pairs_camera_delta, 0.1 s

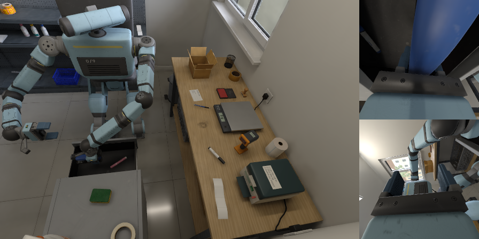R -664 59 914, 98 -6 18, -11 61 79, 78. L -526 250 1114, -10 60 79, -16 -79 59, 37. Camera 1207, 11 -61 -79

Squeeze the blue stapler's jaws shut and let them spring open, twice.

R: position x=+1 y=+0 z=+0 rotation rx=-0.1 ry=+0.0 rz=-0.2 | L: position x=-6 y=+32 z=+42 rotation rx=-0.3 ry=-0.2 rz=+0.1 grip=-37
